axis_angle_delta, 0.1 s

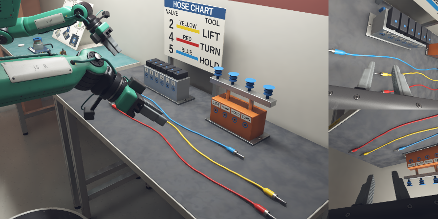R 315 -492 209, 68 -36 -64, 40 91 -8, 34. L 546 119 182, 44 -44 -78, -1 -87 49, 34. Base. Camera -83 -1027 581, 54 70 -47, 79 -61 0

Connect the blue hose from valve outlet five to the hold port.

right position: 0.0 0.1 0.1; rotation: -0.68 0.36 0.63 26.2
left position: 0.5 0.6 -1.0; rotation: 0.20 0.49 0.85 7.0
